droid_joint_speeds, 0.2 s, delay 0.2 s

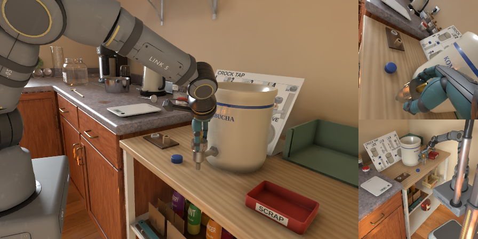R joints 48 34 49 97 10 41 -69, 530 18 956, 0 -1 -100, 60 80 0, 50, tips 12 8 105, 20 71 105, 5 71 105. Torso joints 535. Base. Camera 257 -519 1203, 35 89 -28, 93 -35 3

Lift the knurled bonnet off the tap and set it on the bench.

[-1.70, -0.43, -1.58, 0.28, -1.11, -0.41, 2.60, 0.39, 0.000, 0.000, 0.000, 0.000, 0.000, 0.000, 0.000, 0.000, 0.000, 0.000, 0.000, 0.000, 0.00]
